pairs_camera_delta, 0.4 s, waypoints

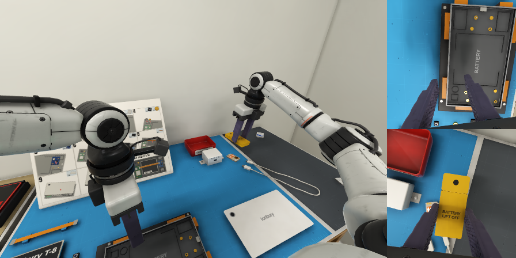R 207 39 680, -11 80 59, 87 -21 44, 47. L -135 223 340, 0 89 45, 55 38 -75, 47. Base. Camera 430, 0 -89 -45

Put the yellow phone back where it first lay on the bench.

R: position x=+43 y=-21 z=+68 rotation rx=+0.7 ry=+4.6 rz=+2.0 grip=-11 | L: position x=+0 y=+0 z=+0 | base forward=+0 left=+0 turn_left=+0.0
